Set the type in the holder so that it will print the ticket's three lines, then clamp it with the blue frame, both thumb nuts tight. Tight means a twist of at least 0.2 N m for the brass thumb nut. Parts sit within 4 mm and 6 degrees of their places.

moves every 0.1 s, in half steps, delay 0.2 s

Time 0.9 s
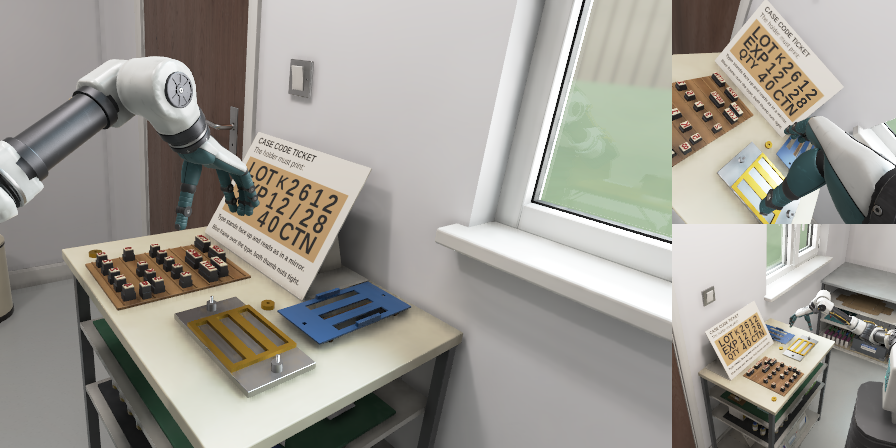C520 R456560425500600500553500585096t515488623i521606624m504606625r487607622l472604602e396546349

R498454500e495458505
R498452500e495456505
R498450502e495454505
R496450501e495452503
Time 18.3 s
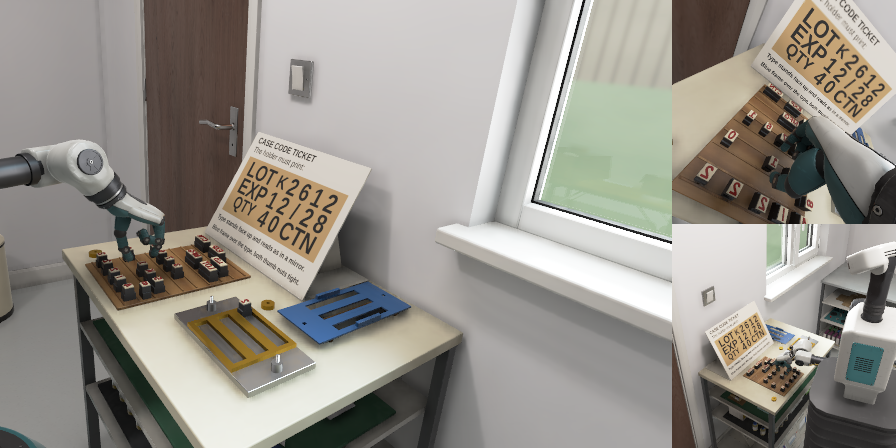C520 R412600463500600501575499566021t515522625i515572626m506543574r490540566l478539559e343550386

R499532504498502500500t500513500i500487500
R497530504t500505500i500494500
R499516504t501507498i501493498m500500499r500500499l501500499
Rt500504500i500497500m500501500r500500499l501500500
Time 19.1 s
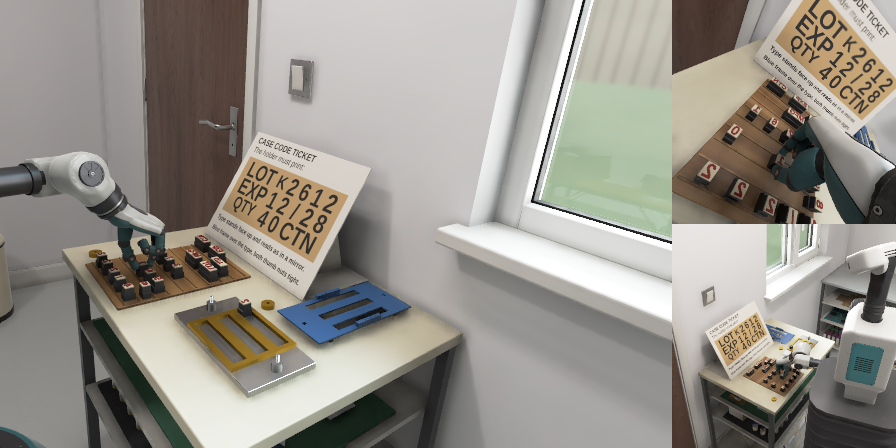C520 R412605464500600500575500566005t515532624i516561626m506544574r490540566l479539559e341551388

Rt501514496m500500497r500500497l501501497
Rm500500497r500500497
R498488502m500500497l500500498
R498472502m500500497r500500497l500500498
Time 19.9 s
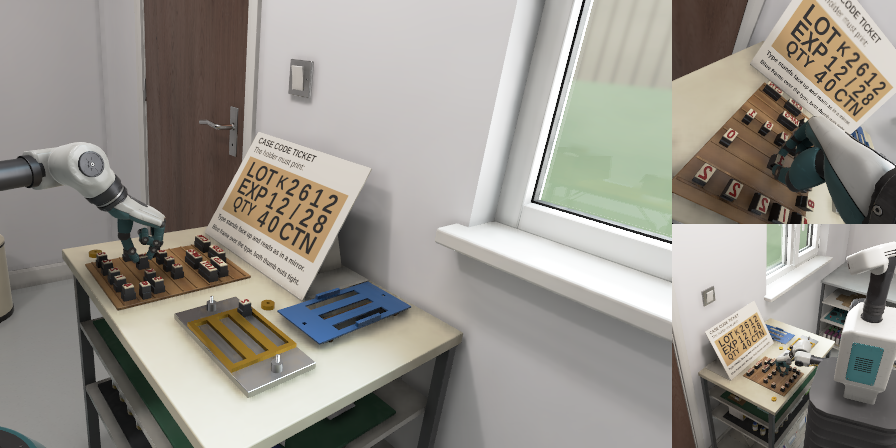C520 R414599463500600500575500566004t515532624i516559625m507544567r490540559l479540553e343551387

R603488442m500501498r500501499l500501499
R607494441
R607494441
R605494438500500500500m500500499r499501499
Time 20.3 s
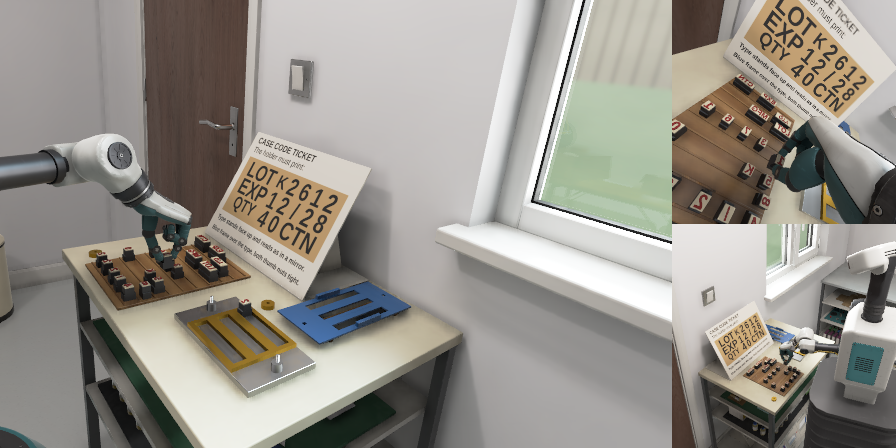C520 R431594453500600500575500566005t515532624i516559625m507545564r490541557l478541552e362542374

R605494438
R608494437
R605494440
R605494440
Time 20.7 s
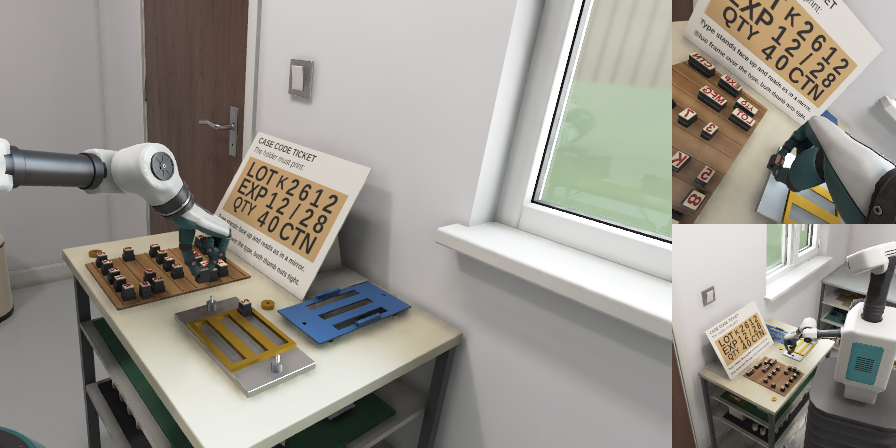C520 R451594441499600500575501566005t515532624i516559625m507545563r490542556l478542551e379529367

R589502450
R567518462
R538530480
R513530494
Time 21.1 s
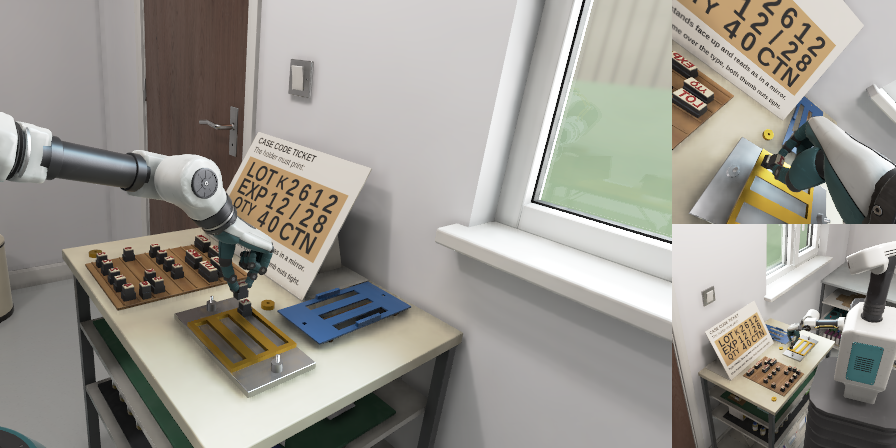C520 R470594430499600500575500566005t515532624i516559625m507545563r490542556l478542551e389521369

R500520502
hold
hold
hold
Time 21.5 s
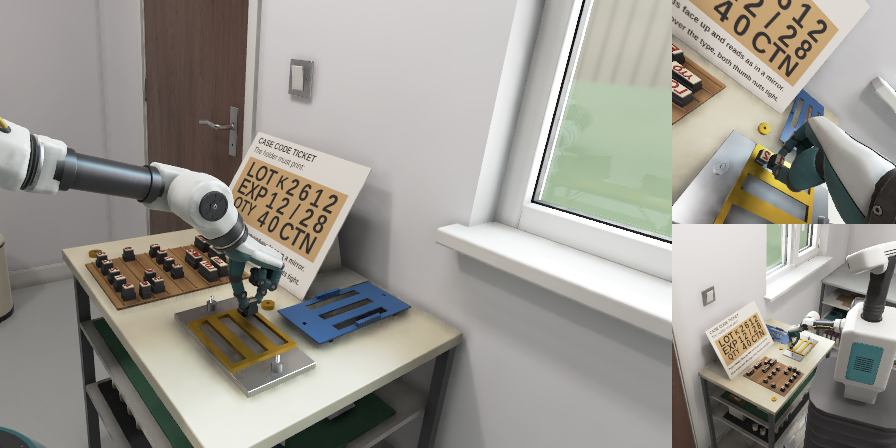C520 R474600428499600500575500566005t515532624i516559625m507545563r490542556l478542551e389525375

hold
hold
R496496501
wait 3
R497498504500498500500
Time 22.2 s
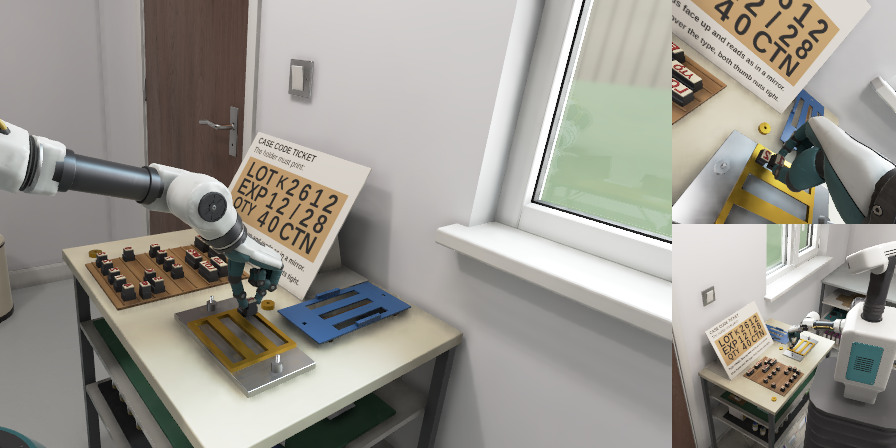C520 R473600428500600500575500566005t515532624i516559625m507545563r490542556l478542551e389525375

R499502508
R499504508
R497506506
R498508502
R498508502500500498500
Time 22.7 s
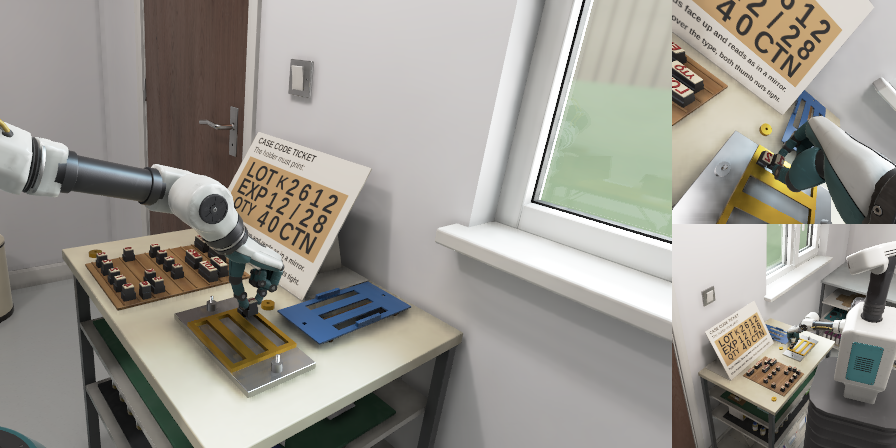C520 R474601429500600500575500566005t515532624i516559625m507545563r490542556l478542551e389526376

R498506502
R495508503
R497508504
hold
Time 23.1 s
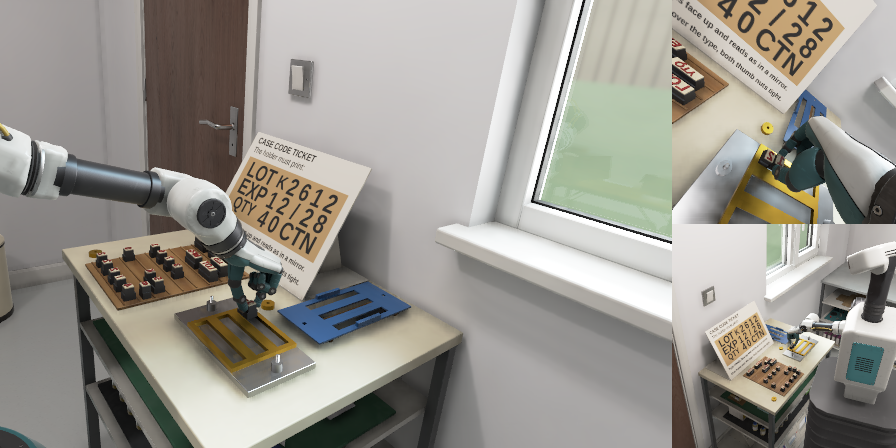C520 R473603429500600500575500566005t515532624i516559625m507545563r490542556l478542551e389527377

R498498502
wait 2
Rt501508498i501493498
R498496502t500501500i500499500
R498494502t500498500i500502500
R498490502t500496500i500504500
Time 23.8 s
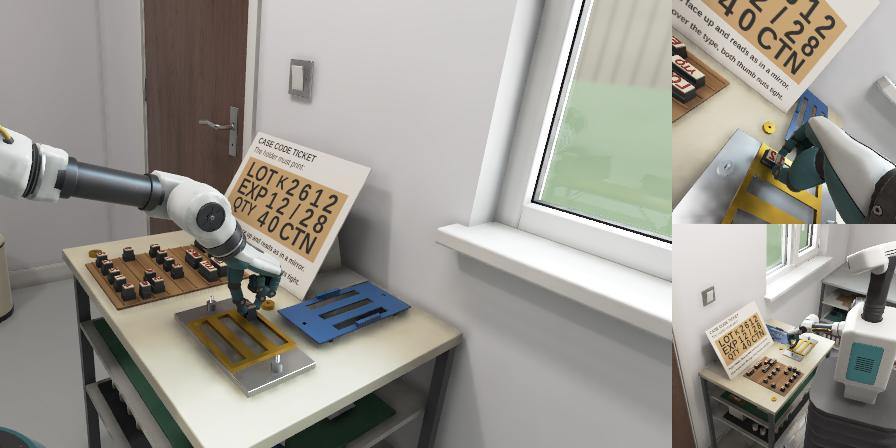C520 R473604429500600500575500566005t515532624i516559625m507545563r490542556l478542551e388528378

R497476504t500491500i499509500m500500502r500499502l500499501
R493462507t500491500i499511500m500499505r500500504
R469460527t500494500i499508500m500499504r500499503l501498505
R441466549t500498500m500499508r500499506l501499503
